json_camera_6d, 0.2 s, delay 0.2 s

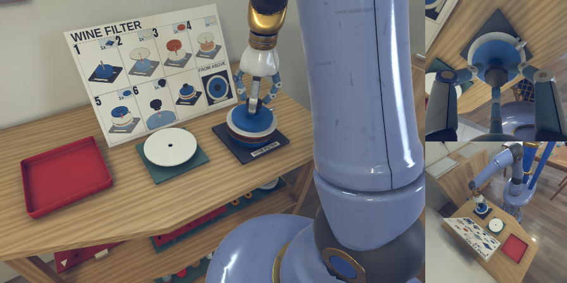R 105 -103 680, -1 72 70, 74 48 -48, 50, tips 0 -33 147, 29 16 147, -28 16 146. Base. Camera 526, 0 -71 -70
{"arm": {"position": [0.105, -0.103, 0.680], "rotation": [0.676, -0.510, 0.531, 0.736, 0.478, -0.479], "gripper": 0.050, "thumb": [0.000, -0.033, 0.147], "index": [0.029, 0.016, 0.147], "middle": [-0.028, 0.016, 0.146]}, "base": [0.000, 0.000, 0.000]}

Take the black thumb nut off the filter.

{"arm": {"position": [0.105, -0.103, 0.680], "rotation": [0.999, -0.027, 0.030, 0.040, 0.701, -0.712], "gripper": 0.037, "thumb": [0.000, -0.024, 0.147], "index": [0.022, 0.012, 0.147], "middle": [-0.021, 0.012, 0.146]}, "base": [0.000, 0.000, 0.000]}
